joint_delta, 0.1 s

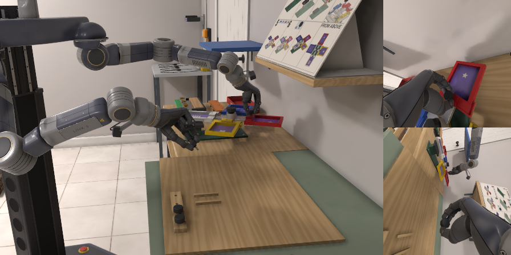R joints 18 57 -51 73 77 -55 -84, 630 34 158, 64 28 -72, -21 96 19, 18, tips 15 29 124, 24 62 125, 7 63 125, -10 43 56, -22 42 51. L joints 60 89 -98 56 58 -69 74, 570 584 108, 1 0 -100, -35 -94 0, 17, tips 14 -31 124, 24 -62 125, 7 -64 125, -10 -43 56, -22 -42 51. Torso joints 535. Base. Camera 1159 -792 517, -51 80 -31, 85 53 -2

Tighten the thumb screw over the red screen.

R500500500500500500500485t502514496i498491497m500496499r500500500l501499500 L472499497450498461555485t501482494i499507498m500510496r500500500l500500500 B500500500
